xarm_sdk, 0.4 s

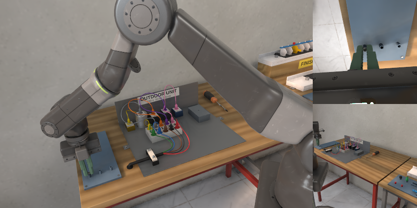R 667 96 815, 0 0 -100, -67 -74 0, 8. Base. Camera 168 496 1333, 43 -78 -46, -89 -44 -10
arm.set_servo_cartesian([666.5, 96.0, 814.8, 179.9, 0.1, -42.3])
arm.set_gripper_position(59)
base.move(0.0, 0.0, 0.0)

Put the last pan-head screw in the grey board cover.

arm.set_servo_cartesian([665.6, 95.0, 833.9, 180.0, 0.0, -42.3])
arm.set_gripper_position(0)
